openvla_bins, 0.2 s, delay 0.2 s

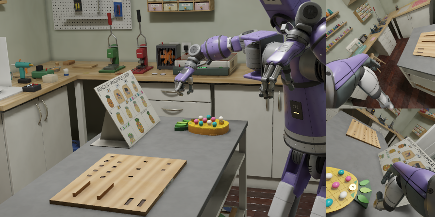R 105 -61 2357, 4 96 26, -77 20 -61, 14, tips 18 26 106, 17 67 108, 7 44 74, -10 41 66. L 321 -52 1363, 4 97 25, 80 -18 57, 96, tips 15 12 123, 21 -106 124, 4 -106 125, -13 -107 122. Base. Camera 1569, -4 -96 -26

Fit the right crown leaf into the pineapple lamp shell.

done
